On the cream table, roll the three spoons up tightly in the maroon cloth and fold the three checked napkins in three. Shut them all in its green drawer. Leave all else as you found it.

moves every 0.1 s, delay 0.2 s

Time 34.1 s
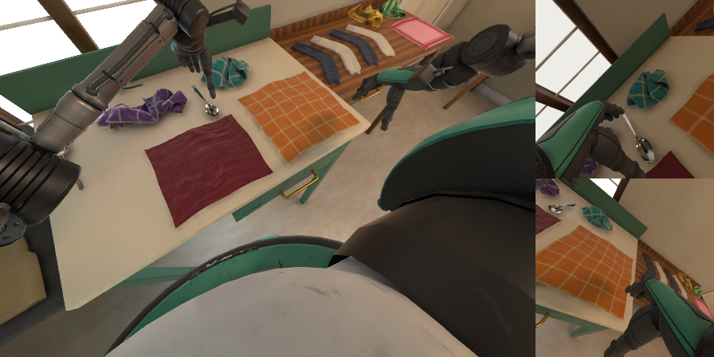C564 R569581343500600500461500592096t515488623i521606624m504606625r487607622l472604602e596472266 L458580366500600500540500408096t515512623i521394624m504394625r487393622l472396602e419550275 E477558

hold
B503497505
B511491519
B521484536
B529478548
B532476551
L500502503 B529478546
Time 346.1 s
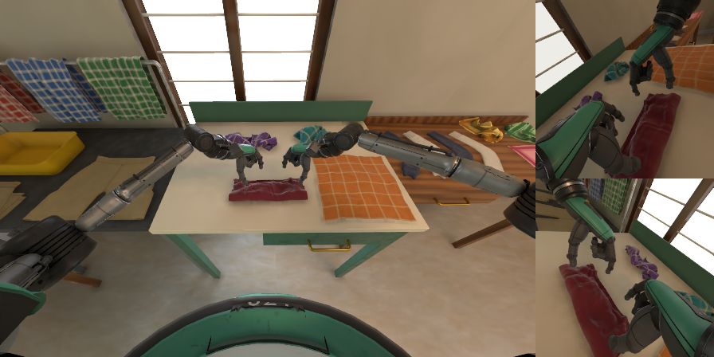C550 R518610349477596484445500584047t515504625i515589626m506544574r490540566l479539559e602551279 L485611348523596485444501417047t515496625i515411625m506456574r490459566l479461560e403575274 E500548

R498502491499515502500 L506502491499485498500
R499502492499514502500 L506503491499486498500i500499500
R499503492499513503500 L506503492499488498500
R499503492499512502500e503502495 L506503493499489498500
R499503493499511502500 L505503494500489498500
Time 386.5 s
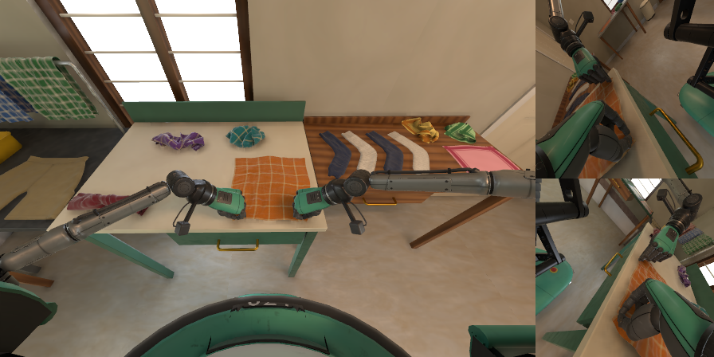C550 R525629318500599513400500500000t515541622i517551622m506545563r490541557l478541552e609537276 L471630318500599514400500500000t515459622i517445623m506455563r490458557l478458551e386569259 E500548

Rt502510497i502492497 Lt502489496
R498502500 L502503500i502510496
R498502500 L502503500
Rt502511496i501491496
L501502500
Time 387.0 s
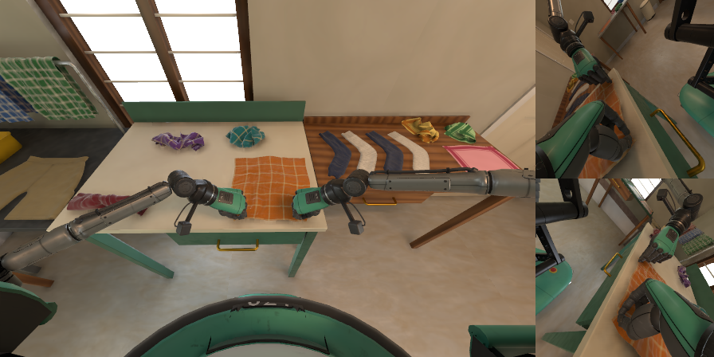C550 R524629318500599513400500500000t515541622i518551623m506545563r490543556l478542551e608537276 L471629318500599514400500500000t515459622i517445623m506455563r489457556l478458551e386569259 E500548

Lt501489496
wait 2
R500498498t502511496 L500498497
R499494496501501500500 L500493495
R499492495 L500490493
R499492493t501506498i500495498m500501500 L500490491t501494498i501505498
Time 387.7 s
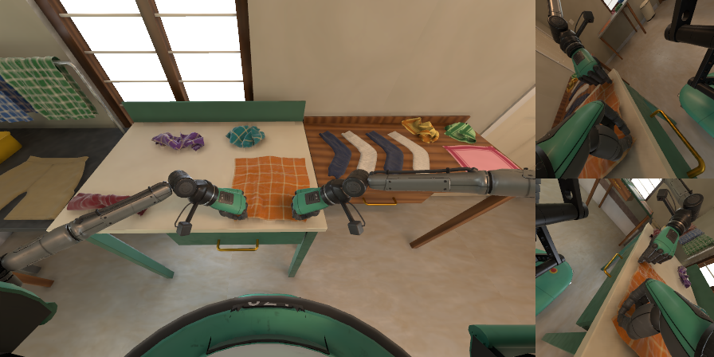C550 R524628317500599513400500500000t515541622i518551623m506545563r490543556l478542551e608537276 L472629317500599513400500500000t515459622i517445623m506455563r489457556l478458551e386569259 E500548

R499495489t501507498i500494498 L500494487t500498500i499501500
R499496486t500497502i499505502m500499511r500497510l501497509 L500496485500501500500
R499498489t500500502i500502502m500498512 L500499489i500502500
Ri500501502 L500499495
Rt500503501i500498501 Lt501497499i501503499m500500501
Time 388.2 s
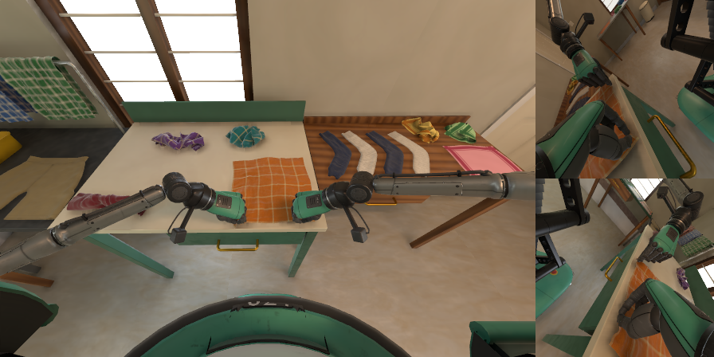C550 R523625312500599514400500501000t515540623i517553624m506544568r490541561l479539555e610535274 L472625312500599514400500501000t515459623i516444624m506455563r489457556l478458551e384567257 E500548

Rt500502500i500497500 Li500503499
Rt501510497i501491497m500500498r500500499l500501499 Lr500500501
Rt502517494i503484494m500500497r500500497l501500497
Rt501515495i502486495m500500497l501500497
R500499501t501512495i501488495l501500499
